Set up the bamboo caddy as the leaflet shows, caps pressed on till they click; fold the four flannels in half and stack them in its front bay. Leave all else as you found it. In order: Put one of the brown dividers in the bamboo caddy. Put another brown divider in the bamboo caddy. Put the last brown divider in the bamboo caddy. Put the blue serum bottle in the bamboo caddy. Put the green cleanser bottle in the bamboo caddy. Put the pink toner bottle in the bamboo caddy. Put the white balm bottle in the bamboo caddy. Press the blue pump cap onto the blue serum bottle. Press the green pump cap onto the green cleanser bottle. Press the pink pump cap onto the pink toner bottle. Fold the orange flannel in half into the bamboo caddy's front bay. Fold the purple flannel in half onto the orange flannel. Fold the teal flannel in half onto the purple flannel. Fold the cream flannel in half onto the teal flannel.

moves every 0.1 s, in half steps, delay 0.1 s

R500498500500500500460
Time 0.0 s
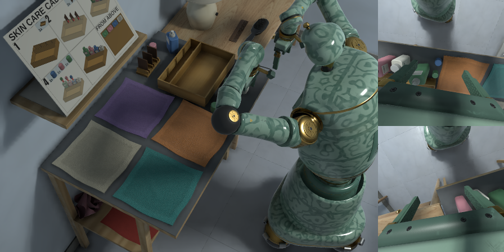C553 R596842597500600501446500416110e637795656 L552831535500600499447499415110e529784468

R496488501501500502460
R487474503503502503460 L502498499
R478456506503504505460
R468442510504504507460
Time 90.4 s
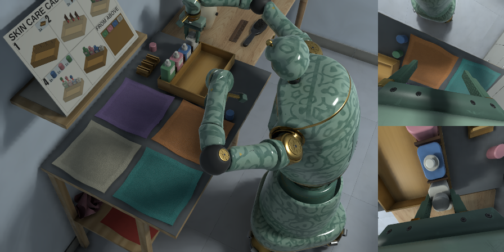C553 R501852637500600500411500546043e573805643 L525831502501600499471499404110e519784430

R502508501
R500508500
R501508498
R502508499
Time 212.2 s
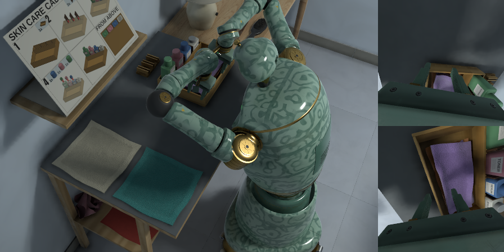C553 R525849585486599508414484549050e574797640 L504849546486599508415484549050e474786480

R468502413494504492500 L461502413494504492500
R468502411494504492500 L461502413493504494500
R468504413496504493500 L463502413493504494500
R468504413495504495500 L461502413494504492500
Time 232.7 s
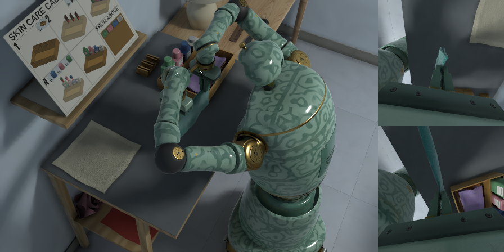C553 R513826538500600500418500557005e544782603 L488827500500600500418500557005e486780429

hold
hold
hold
hold
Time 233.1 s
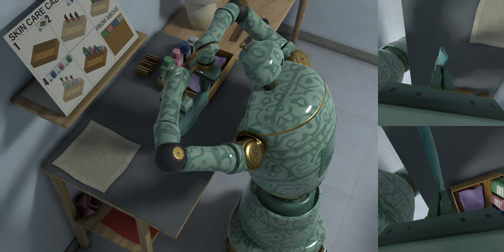C553 R513826538500600500418500557005e544782603 L488827500500600500418500557005e486780429

hold
hold
R503498513 L503498513
R502498530500498500500 L507498529500498500500
R502500546500496500500 L508498546500496500500
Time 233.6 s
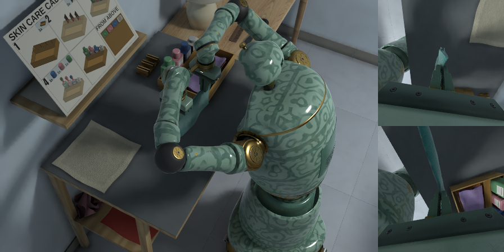C553 R513826539500600500418500557005e545782605 L489827502500600500418500557005e485779431

R502500554500494500500 L508498554500494500500
R502498561500494500500 L509498558502494501500
R501498566500494500500 L512498563502494501500
R500498568500494500500 L511498565502494501500
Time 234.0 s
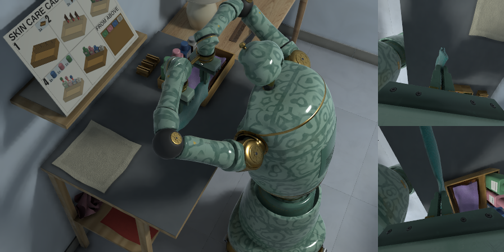C553 R513826552500600500415500553005e552783614 L490827514500600499415500553005e484775444

R502498569502494501500 L511500567502494501500
R503498567502494501500 L510500565500492500500
R503498567502494501500 L510498565500492500500
R503498567500494500500 L511498565502494501500
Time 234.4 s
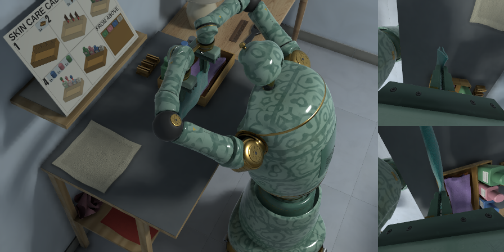C553 R513826565500600500413500550005e558783620 L492827527500600499413500549005e484773455

R503500565500494500500 L511498565502496501500e497510564
R507500566 L514500564
R511500567502498501500 L514500564
R515498566 L516498564502498501500
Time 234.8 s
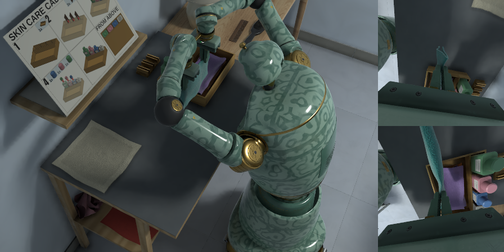C553 R514826581500600500411500546005e570785628 L494827543500600499411500546005e485774473

R516498564 L516500562
R516500564 L516500564
R516500564 L514500564
R516500564 L516500562
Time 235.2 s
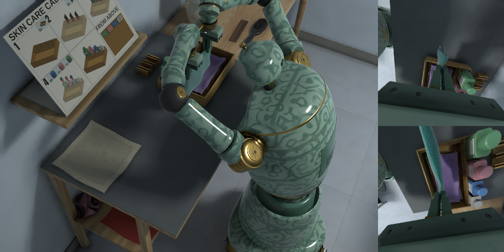C553 R516826594500600500411500546005e577786632 L497827555500600500411500546005e488775483

R515500566 L516500562e518524563
R513500566 L514500564e520530565
R512500563 L512502563e525528561
R506502562 L505504557e523534560
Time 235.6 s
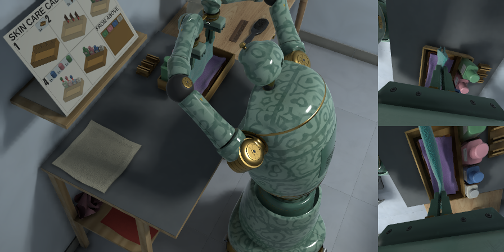C553 R520827610500600500411500546005e586788636 L500827571500600500411500546005e494780501

R497506557 L492508552500500500500e518546555
R477516548 L473516547e516550550
R462522540 L461524537e513550543
R459526530 L459528528e511542530
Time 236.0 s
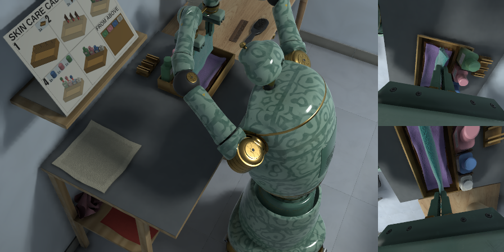C553 R517829622501600500411501546005e585790636 L497830582500600499411501546005e498791512

R463524521 L463526521e510534523
R471520515 L471518515e513520520
R480514511 L479514509e509514513
R490508506 L488508505
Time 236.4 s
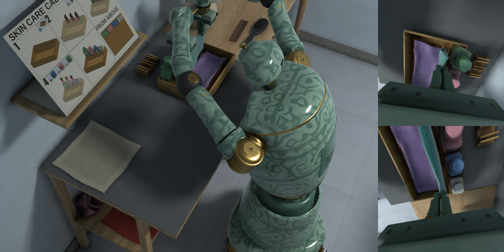C553 R509834626501600500411501546005e580791636 L490835586500600500411500546005e500796517

hold
R501498498
hold
R501500498500498500500
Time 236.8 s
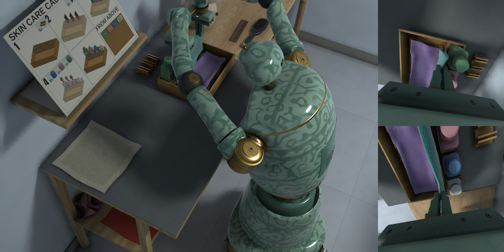C553 R509835627500600500411500546005e580792636 L489836587500600500411500546005e501796517

L501498498
R505500497 L503500497500498500500
R509502496 L508504494
R512506493 L512508493
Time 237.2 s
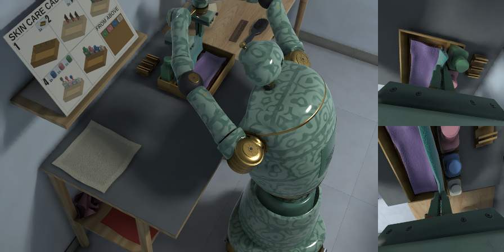C553 R509836627500600500411500546005e580792636 L489836587500600500411500546005e499796516

R517510490 L517510492
R520512489499500502500 L520510489
R522514487 L522512487502500501500
R522514487501500504500 L522514487503500503500
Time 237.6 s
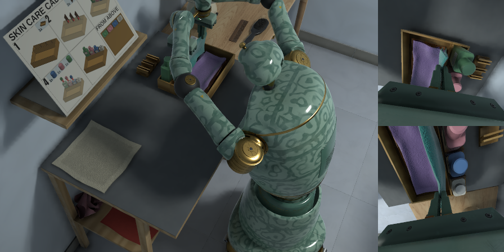C553 R512838625500600500411500546005e583793637 L492838585499600500411500546005e497796514

R522514487503500505500 L522516489503500505500
R522514489504500507500 L522516489502500507500
R522516489504500507500 L522514489504500507500
R520516487502500507500 L522514489504500507500
